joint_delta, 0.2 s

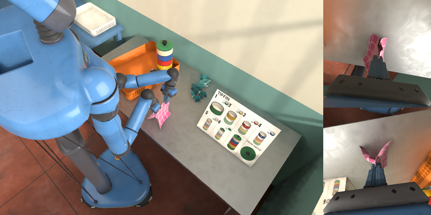R joints -34 -5 111 -4 -93 16, 400 -18 137, 23 7 -97, -30 96 0, 2. L joints -21 26 71 9 -108 -140, 502 15 139, -24 -7 -97, 29 -96 -1, 2. Torso joints 822. Base. Camera 22 -720 1298, 30 50 -81, 85 -52 -1

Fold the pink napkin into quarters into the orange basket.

R511521544512436440499 L517481597516455548499 B500500500
